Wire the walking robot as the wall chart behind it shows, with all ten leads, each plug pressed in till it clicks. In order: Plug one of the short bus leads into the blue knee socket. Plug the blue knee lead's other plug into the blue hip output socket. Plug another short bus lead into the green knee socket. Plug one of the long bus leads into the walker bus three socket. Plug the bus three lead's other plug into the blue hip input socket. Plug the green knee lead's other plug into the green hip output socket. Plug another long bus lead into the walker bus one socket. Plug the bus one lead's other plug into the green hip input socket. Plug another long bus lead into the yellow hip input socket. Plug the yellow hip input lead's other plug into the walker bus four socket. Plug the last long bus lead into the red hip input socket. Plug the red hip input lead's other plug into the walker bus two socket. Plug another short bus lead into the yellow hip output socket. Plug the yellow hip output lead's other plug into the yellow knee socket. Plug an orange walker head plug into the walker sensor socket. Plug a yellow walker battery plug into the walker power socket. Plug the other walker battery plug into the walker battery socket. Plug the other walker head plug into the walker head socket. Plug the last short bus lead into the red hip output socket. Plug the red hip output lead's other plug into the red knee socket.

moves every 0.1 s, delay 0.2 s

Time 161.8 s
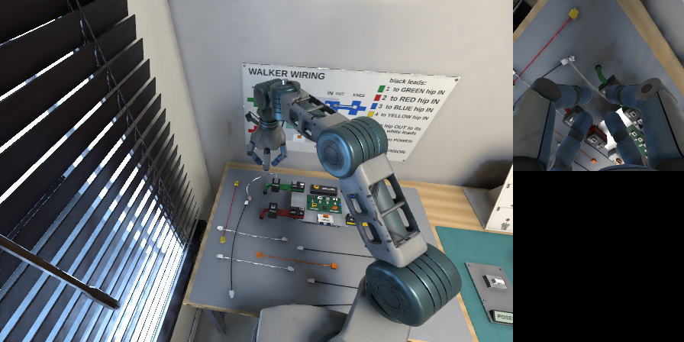C549 R501655395500600500600500493029t500476657i525500658m500524657r476500658e540581333

R483500501
hold
R500500500
hold
hold
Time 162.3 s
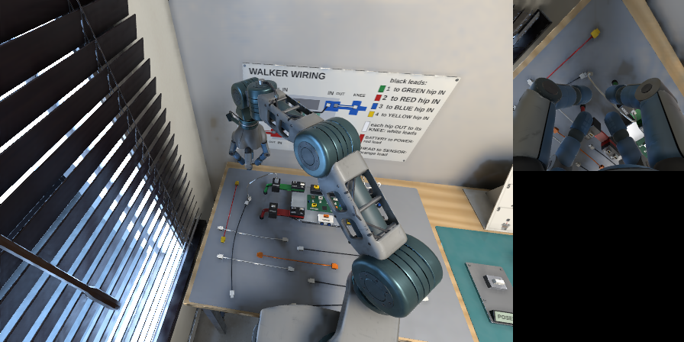C549 R494655395500600500600500494029t500476657i525500658m500524657r476500658e533583335

hold
Rt500487500i493500500m500494500r506500500
Rt500480504
Rt500479503
Rt500479502
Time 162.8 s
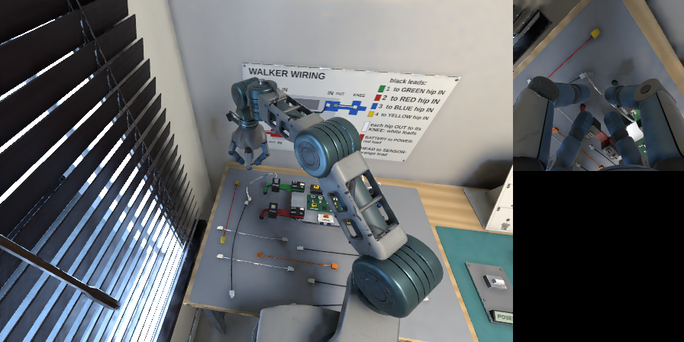C549 R494655395500600500600500494040t500461659i519500658m500520657r480500658e533583335

Rt500482499
Rt500482498m500499500
Rt500484497
hold
hold
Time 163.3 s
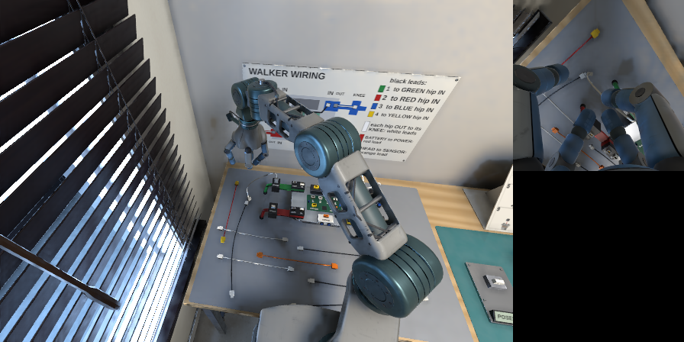C549 R494655395500600500600500494066t500433658i518500658m500518657r482500658e533583335

hold
R500501495500493500500
R499502489500484500500
R498502483500476500500
R497503479500470500500
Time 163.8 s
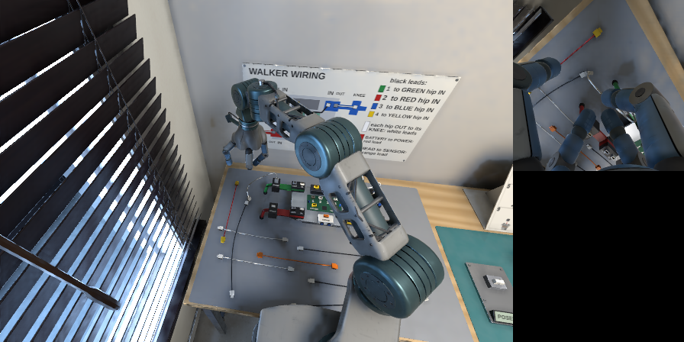C549 R494655393500600500600500505069t500430657i518500658m500518657r482500658e534582333

R497503477500466500500
R498503476500464500500e506495485
R497503476500464500500e506495484
R497504475500465500500e504496486
R497504475499465500500
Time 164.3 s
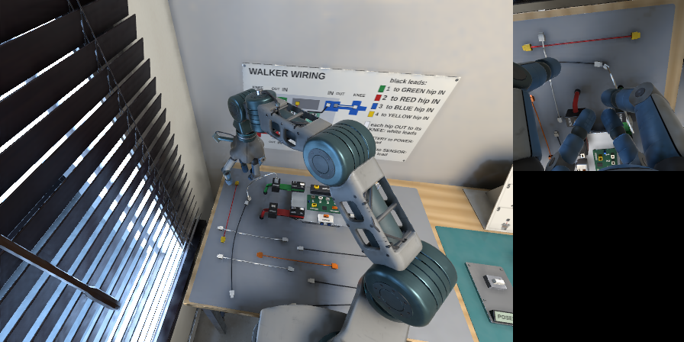C549 R492657381500600501578500562069t500430657i518500658m500518657r482500658e536578325

R498503476499464500500
R497503476500464500500
R497504476500464499500
R497503476500464499500
R497504476499465500500
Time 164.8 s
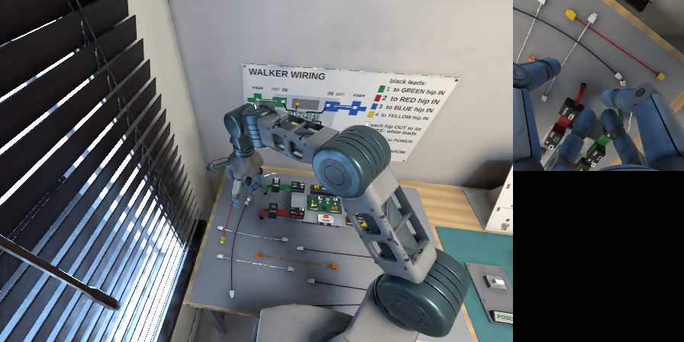C549 R490659368500600501523499597069t500430657i518500658m500518657r482500658e538575317

R497504475499465500500
R497504476500464500500
R497503476500464500500e503498486
R497503476499465500500
R498503475499465499500
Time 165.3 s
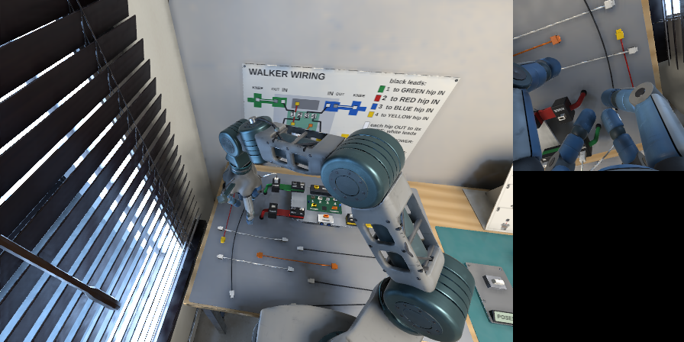C549 R489661354500600501452499588069t500430657i518500658m500518657r482500658e540572309

R497504476500464499500
R496504476500464500500
R497503476499464500500
R497503476499465500500
R497504476500465500500
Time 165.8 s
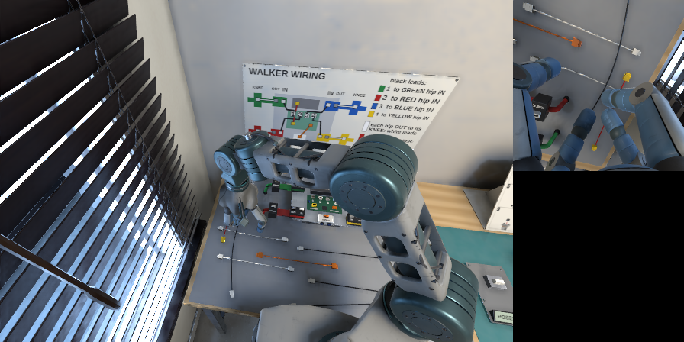C549 R487663342500600500411500545069t500430657i518500658m500518657r482500658e541569303

R497504475500464500500
R497503475500464499500
R497504476500465499500e500499488
R497504476500465500500
R498503476499464500500
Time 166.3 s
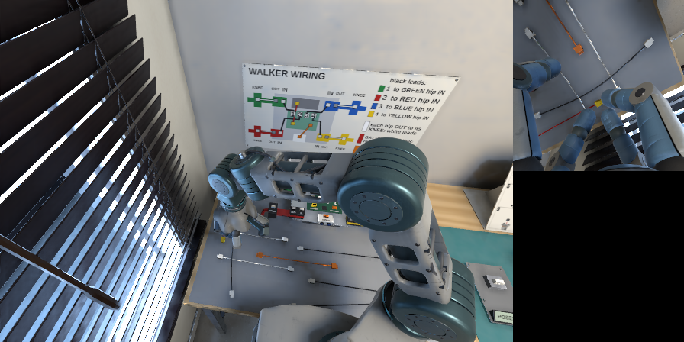C549 R485665329500600501402500480069t500430657i518500658m500518657r482500658e541566297

R497503476499464500500
R496504476500465500500
R497503476500465500500
R498503476500464499500
R497504476500464500500
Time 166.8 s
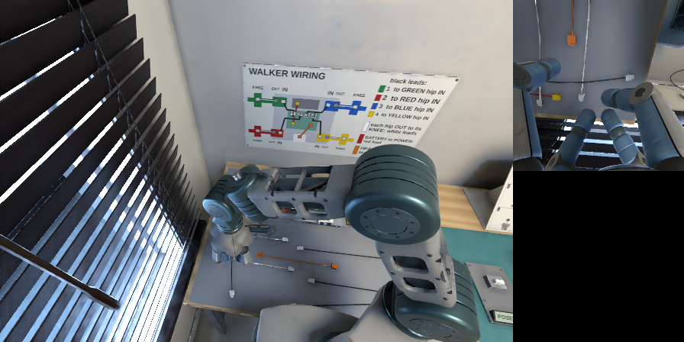C549 R483667315500600500441500419069t500430657i518500658m500518657r482500658e540564292

R497504475500464500500
R498506476500466500500
R497512481500471500500
R498520486500478500500e486500503
R499528491500487500500
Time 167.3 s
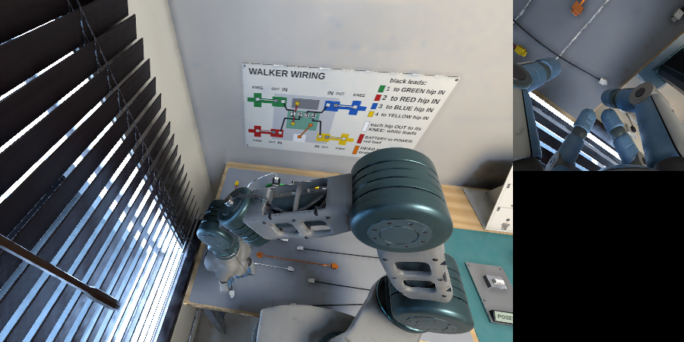C549 R482672303500600501497501400069t500430657i518500658m500518657r482500658e538563289

R499533496500495500500
R501535499500499500500
R501535500
R500533500
R500527500
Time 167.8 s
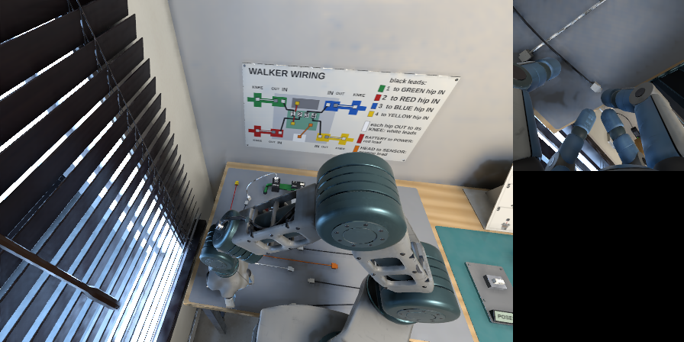C549 R482688301500600500505500400069t500430657i518500658m500518657r482500658e528568292

R500515500
R500505500
hold
hold
R498503503500497500500
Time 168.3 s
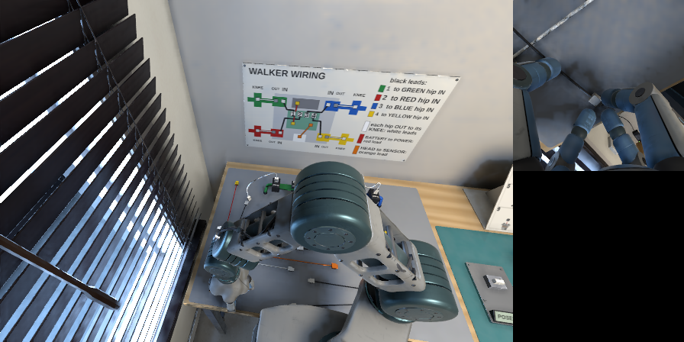C549 R482695301500600500505500400069t500430657i518500658m500518657r482500658e523572293

R495506505499494500500
R495508503499495500500
R499508501
R500506499
R500504499
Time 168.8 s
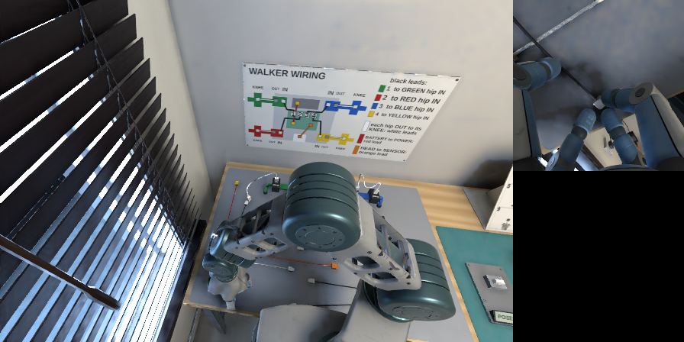C549 R480698302500600499511499401069t500430657i518500658m500518657r482500658e520574294

R500504498
R500504498
R500504499m500501501
R500504500
Rm500503502
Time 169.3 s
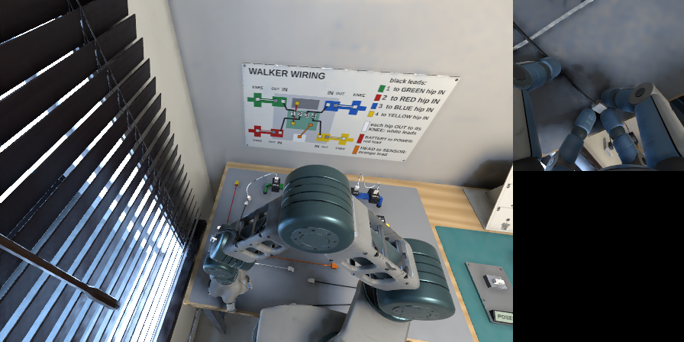C549 R480700302500600500511500401068t500429657i518500658m500517657r482500658e519575294

Rm500505503
Rm500506503
Rm500506503r501500499
Rm500506503
Ri494500500m500507503r506500500
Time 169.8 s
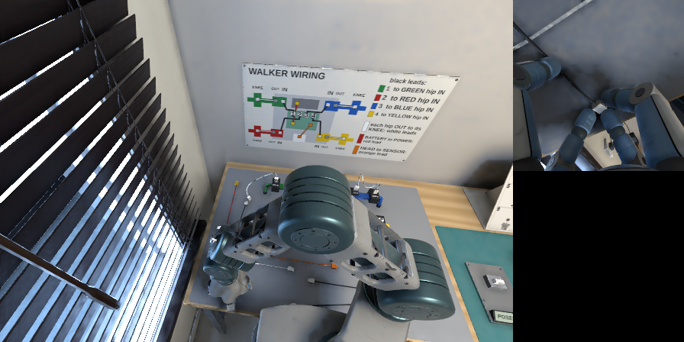C549 R480700302500600500511500401069t500429657i518500658m500517658r483500657e519575294

Rr506500500
Rr506500500
Rm500506502r506500500
Rm500505501
Rm500503500r506500500
Rm500499498r507500498
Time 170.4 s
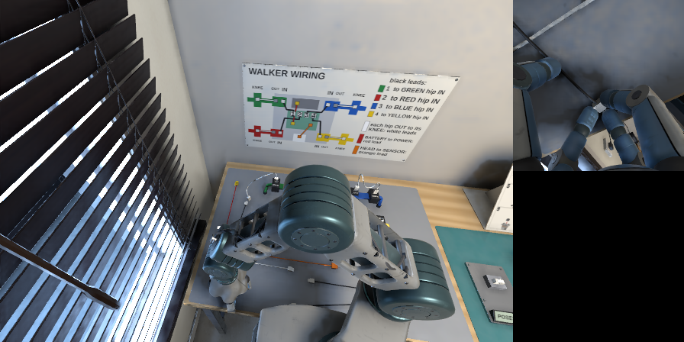C549 R480700302500600500511500401073t500430657i516500659m500522659r487500659e519575294

Rm500496498r509500497
Rm500496499r512500495
hold
Rr502500497
Rm500497500r500500499
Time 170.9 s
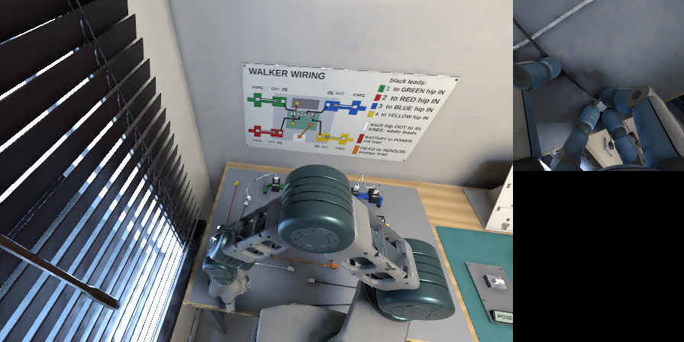C549 R480700302500600500511500401070t500430657i517500659m500519658r489500659e519575294

Rm500496499r498500499
Rm500495499r502500497
R500501500r505500497
R500495500r509500496
R500489502m500496498r510500496
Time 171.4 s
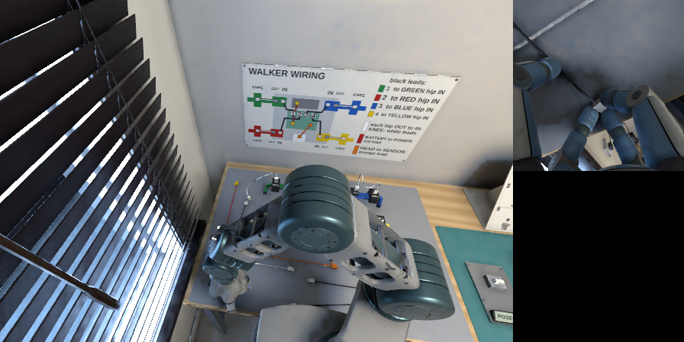C549 R480700302500600500511500401069t500430657i516500659m500517658r487500658e519575294

R501483504
R501475511500501500500m500502500r502500500
R502465518500502500500m500504501r503500500
R502454524500503500500m500505501r505500500e528482503
R502445529500504500500r508500497e531481503
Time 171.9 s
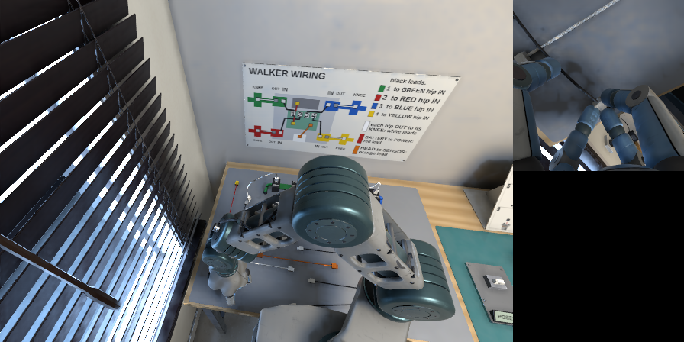C549 R481686307500600500509500400069t500430657i517500660m500518658r488500659e527568295

R502441532500504499500m500500499r510500495e529483503
R502440534500504499500m500498499r509500495
R503441536500504499500
R504443539500504499500
R504446542500503499500
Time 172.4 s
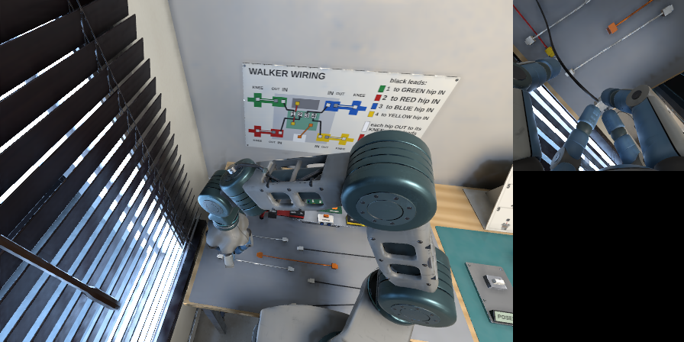C549 R482655325500600500502500400070t500430657i518500660m500519657r490500658e541560297

R504448545500503500500
R505448546500504500500
R506449546500505499500
R512456532500511499500
R520466510500521499500
